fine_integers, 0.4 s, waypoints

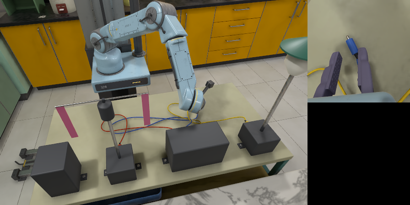R 483 391 37, -50 51 -70, 71 71 1, 27. Base. Camera 1054 77 631, -72 12 -68, 20 98 -3
48311,39093,3676,-9070,-21943,-3918,2738,0,0,0

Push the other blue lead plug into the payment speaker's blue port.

47364,40057,1729,-9079,-21931,-3919,2738,0,-6,-1
